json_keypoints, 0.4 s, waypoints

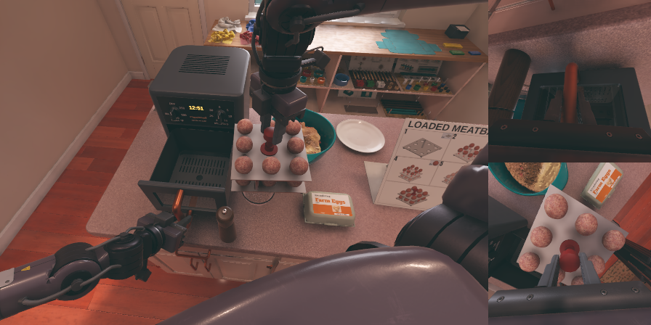R 413 -221 351, 0 0 -100, -99 -17 0, 32. L 422 32 101, 50 -52 -69, 73 69 0, 22. Base. Head -23 53. Camera 126 -30 692, 55 -24 -80, -40 -92 0
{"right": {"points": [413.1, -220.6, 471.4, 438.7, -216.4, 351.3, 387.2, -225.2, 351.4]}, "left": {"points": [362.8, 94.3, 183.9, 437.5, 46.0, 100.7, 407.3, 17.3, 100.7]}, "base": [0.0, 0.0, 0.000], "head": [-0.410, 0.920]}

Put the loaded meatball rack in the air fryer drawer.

{"right": {"points": [500.1, -113.9, 478.3, 510.2, -112.8, 358.3, 490.4, -115.2, 358.3]}, "left": {"points": [363.1, 95.1, 185.8, 429.3, 39.3, 102.1, 414.7, 25.6, 102.1]}, "base": [-0.1, -0.2, 0.000]}
